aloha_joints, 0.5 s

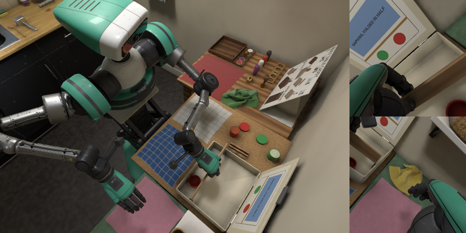R joints 53 116 -45 143 78 -48 45, 374 -327 202, -1 0 -100, 100 0 -1, 96, tips 15 -12 123, 21 106 124, 4 106 125, -13 107 122, -28 104 102. L joints 69 8 -71 90 19 -95 67, 547 -65 114, 9 10 -99, -100 -2 -9, 1, tips 14 -37 124, 24 -53 126, 6 -53 125, -10 -43 56, -22 -42 51. Torso joints 232. Base. Camera 631 -310 926, -39 38 -84, 77 64 -7
[1.213, 0.131, -1.238, 1.570, 0.326, -1.651, 1.170, 0.01, 0.014, -0.037, 0.124, 0.024, -0.053, 0.126, 0.006, -0.053, 0.125, -0.010, -0.043, 0.056, -0.022, -0.042, 0.051, 0.929, 2.033, -0.787, 2.501, 1.362, -0.843, 0.785, 1.00, 0.015, -0.012, 0.123, 0.021, 0.106, 0.124, 0.004, 0.106, 0.125, -0.013, 0.107, 0.122, -0.028, 0.104, 0.102, 0.232, 0.000, 0.000, 0.000]

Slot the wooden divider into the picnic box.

[1.240, 0.033, -1.244, 1.455, 0.287, -1.796, 1.325, 0.00, 0.018, -0.053, 0.118, 0.021, -0.043, 0.121, 0.005, -0.044, 0.120, -0.011, -0.042, 0.056, -0.021, -0.041, 0.052, 0.931, 2.035, -0.785, 2.503, 1.367, -0.844, 0.783, 1.00, 0.015, -0.012, 0.123, 0.021, 0.106, 0.124, 0.004, 0.106, 0.125, -0.013, 0.107, 0.122, -0.028, 0.104, 0.102, 0.232, 0.000, 0.000, 0.000]
